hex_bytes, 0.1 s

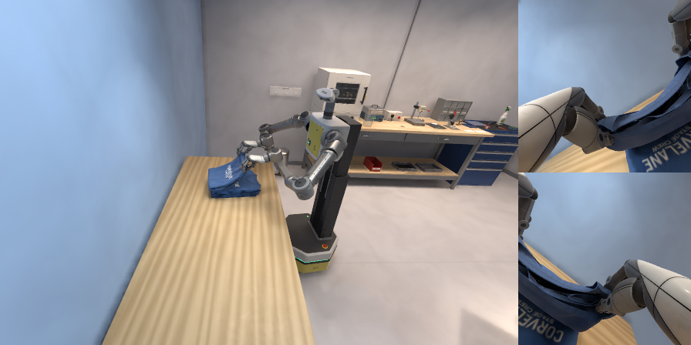R -84 760 1551, -55 83 -11, -81 -56 -17, 1, tips 17 44 136, 26 60 137, 7 61 137, -11 53 132. L -42 764 1349, -54 83 -11, 82 56 16, 4, tips 16 -36 135, 27 -55 136, 8 -57 136, -11 -53 132. Base. Camera 963, 4 50 86, 100 -7 0

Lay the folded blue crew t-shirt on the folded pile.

8037AD8147E97F880DFFF80080080080080080080080080080080080080584D812819800802FFF800800800800800800800800800800800800800800800
